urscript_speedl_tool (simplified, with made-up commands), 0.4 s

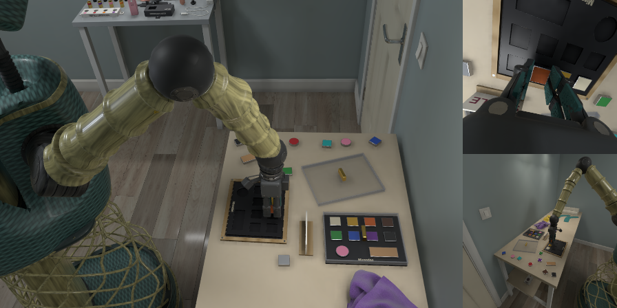R 24 1086 884, -1 100 0, 13 0 99, 31. Base. Camera 1136, -6 69 72, 100 9 0

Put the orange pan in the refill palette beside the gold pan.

speedl(in_tool([-0.004, -0.003, 0.029, 0.00, 0.00, 0.02]), a=5)
rq_move(195)
set_base([0.000, 0.000, 0.000])
